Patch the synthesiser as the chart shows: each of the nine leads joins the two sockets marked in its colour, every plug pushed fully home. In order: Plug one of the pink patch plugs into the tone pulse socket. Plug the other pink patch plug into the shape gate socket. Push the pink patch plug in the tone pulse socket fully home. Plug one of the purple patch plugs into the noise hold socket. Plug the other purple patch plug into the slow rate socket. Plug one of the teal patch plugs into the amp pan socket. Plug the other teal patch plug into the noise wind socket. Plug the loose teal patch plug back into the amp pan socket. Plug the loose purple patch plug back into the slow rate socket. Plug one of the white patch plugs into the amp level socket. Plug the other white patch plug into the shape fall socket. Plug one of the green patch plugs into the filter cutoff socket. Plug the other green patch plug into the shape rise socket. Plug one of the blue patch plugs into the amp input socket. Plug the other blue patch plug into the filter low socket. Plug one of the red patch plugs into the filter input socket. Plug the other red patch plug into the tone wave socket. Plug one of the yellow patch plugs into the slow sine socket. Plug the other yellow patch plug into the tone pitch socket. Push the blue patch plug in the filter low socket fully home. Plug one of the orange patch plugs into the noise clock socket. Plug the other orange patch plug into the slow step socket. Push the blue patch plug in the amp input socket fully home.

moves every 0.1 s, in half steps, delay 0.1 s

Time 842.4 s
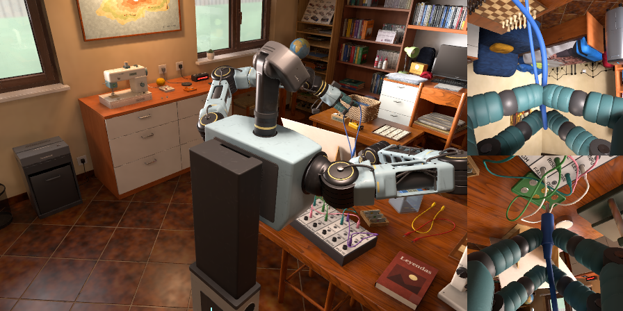C529 R616675525490576564401488499005t519492631i519513631m481505630r481495630e636608419 L616616550586550501499500600000t519504609i519493610m481494629r481507629e493596572

hold
hold
hold
hold
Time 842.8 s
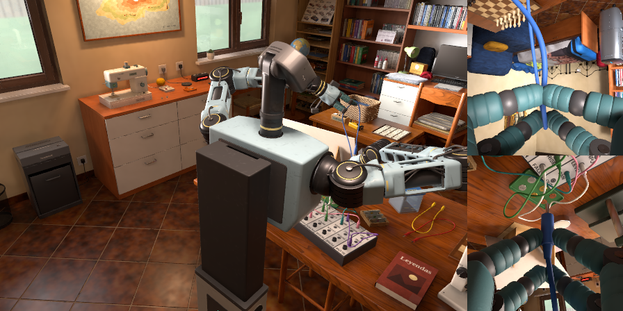C529 R615674527489577563401489496005t519492631i519513631m481505630r481495630e642608422 L613615552587549503496500600000t519504609i519493610m481494629r481507629e492597570

hold
hold
hold
hold
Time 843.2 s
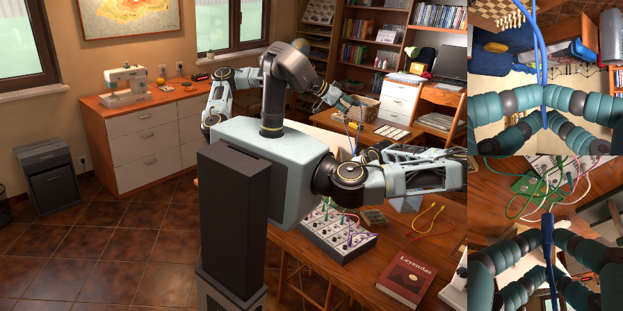C529 R617674527489576564401488497005t519492631i519513631m481505630r481495630e641608422 L615616551586550503497500600000t519504609i519493610m481494629r481507629e493596570

hold
hold
hold
hold
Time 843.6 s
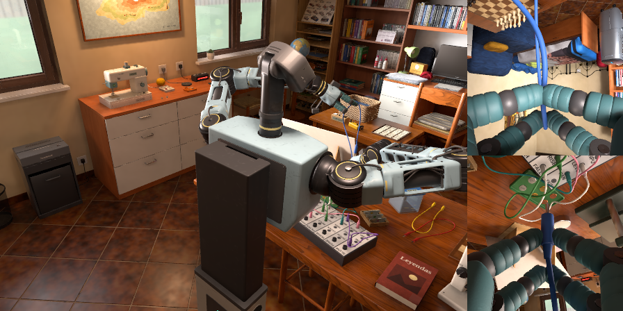C529 R616674527489576564401489496005t519492631i519513631m481505630r481495630e641608422 L614615552587550503497500600000t519504609i519493610m481494629r481507629e493596570

hold
hold
hold
hold
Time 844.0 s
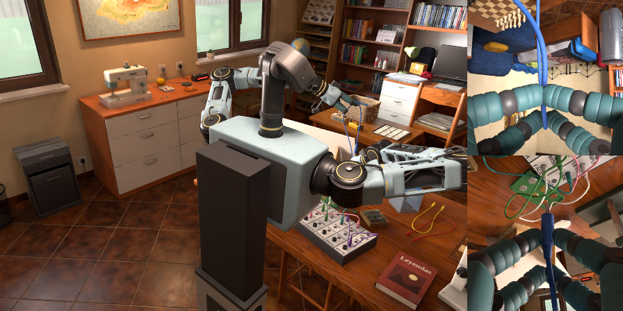C529 R616674527489576564401488496005t519492631i519513631m481505630r481495630e641608422 L614616552587550503497500600000t519504609i519493610m481494629r481507629e493596570

hold
hold
hold
hold
